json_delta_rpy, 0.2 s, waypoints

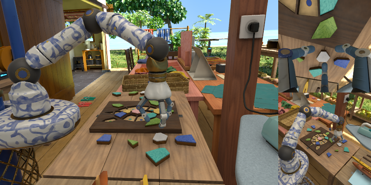R 576 -76 52, 0 0 -100, 97 -24 0, 60, tips 0 -37 139, 33 19 139, -33 19 139. Base. Camera 578 -704 348, -10 95 -28, 100 9 -4

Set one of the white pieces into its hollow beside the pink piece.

{"arm": {"position": {"x": 6.4, "y": -34.9, "z": -9.3}, "rotation": {"roll": -0.5, "pitch": 0.2, "yaw": -0.7}, "grip": 0.41, "thumb": {"thumb_x": 0.0, "thumb_y": -0.1, "thumb_z": 0.0}, "index": {"index_x": -0.9, "index_y": -1.0, "index_z": 0.1}, "middle": {"middle_x": 0.2, "middle_y": -0.2, "middle_z": -0.1}}, "base": {"forward": 0.0, "left": -0.1, "turn_left": 0.0}}
